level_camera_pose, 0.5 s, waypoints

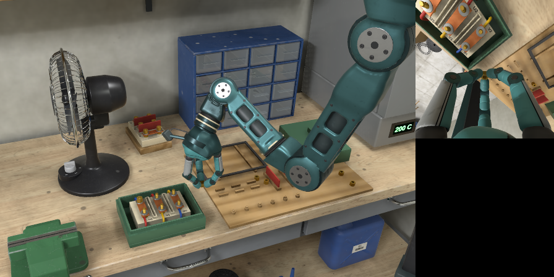R -2 718 948, 1 100 0, 75 -1 66, 10, tips 0 -13 152, 11 6 152, -12 7 152. Base. Camera 833, 1 53 85, 100 -2 0
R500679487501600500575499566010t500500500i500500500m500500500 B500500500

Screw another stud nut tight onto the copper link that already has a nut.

R472680475500600500524500597000t500506497i492495496m508496496
